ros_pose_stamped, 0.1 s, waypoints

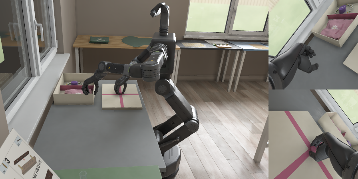R 287 79 35, 0 0 -100, 74 67 0, 19, tips 15 32 123, 21 65 124, 4 67 125, -12 61 121, -28 64 109. L 423 401 167, 0 -1 -100, -99 14 0, 31, tips 15 -24 124, 21 -70 126, 4 -70 126, -13 -70 121, -27 -72 109. Base. Camera -11 1705 812, 11 -91 -41, -99 -14 5
right_pose: {position: {x: 0.2867, y: 0.0790, z: 0.0353}, orientation: {x: -0.407, y: -0.914, z: 0.000, w: 0.000}}
right_gripper: {position: 0.0188}
right_thumb: {thumb_x: 0.0153, thumb_y: 0.0321, thumb_z: 0.1231}
right_index: {index_x: 0.0213, index_y: 0.0647, index_z: 0.1245}
right_middle: {middle_x: 0.0037, middle_y: 0.0669, middle_z: 0.1251}
right_ring: {ring_x: -0.0122, ring_y: 0.0615, ring_z: 0.1215}
right_little: {little_x: -0.0277, little_y: 0.0637, little_z: 0.1091}
left_pose: {position: {x: 0.4227, y: 0.4007, z: 0.1669}, orientation: {x: 0.656, y: -0.755, z: 0.002, w: 0.003}}
left_gripper: {position: 0.0314}
left_thumb: {thumb_x: 0.0151, thumb_y: -0.0238, thumb_z: 0.1242}
left_index: {index_x: 0.0214, index_y: -0.0701, index_z: 0.1257}
left_middle: {middle_x: 0.0038, middle_y: -0.0702, middle_z: 0.1257}
left_ring: {ring_x: -0.0130, ring_y: -0.0704, ring_z: 0.1215}
left_little: {little_x: -0.0272, little_y: -0.0723, little_z: 0.1095}
base: {forward: 0.0000, left: 0.0000, turn_left: 0.000}

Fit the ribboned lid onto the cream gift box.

right_pose: {position: {x: 0.2867, y: 0.0790, z: 0.0553}, orientation: {x: -0.410, y: -0.912, z: -0.005, w: -0.002}}
right_gripper: {position: 0.0047}
right_thumb: {thumb_x: 0.0165, thumb_y: 0.0472, thumb_z: 0.1180}
right_index: {index_x: 0.0205, index_y: 0.0544, index_z: 0.1216}
right_middle: {middle_x: 0.0042, middle_y: 0.0604, middle_z: 0.1228}
right_ring: {ring_x: -0.0122, ring_y: 0.0612, ring_z: 0.1215}
right_little: {little_x: -0.0273, little_y: 0.0640, little_z: 0.1091}
left_pose: {position: {x: 0.4236, y: 0.4004, z: 0.1669}, orientation: {x: 0.660, y: -0.751, z: 0.003, w: 0.002}}
left_gripper: {position: 0.0317}
left_thumb: {thumb_x: 0.0150, thumb_y: -0.0238, thumb_z: 0.1242}
left_index: {index_x: 0.0214, index_y: -0.0702, index_z: 0.1257}
left_middle: {middle_x: 0.0038, middle_y: -0.0703, middle_z: 0.1256}
left_ring: {ring_x: -0.0130, ring_y: -0.0704, ring_z: 0.1214}
left_little: {little_x: -0.0271, little_y: -0.0724, little_z: 0.1095}
base: {forward: -0.0001, left: 0.0006, turn_left: 0.000}
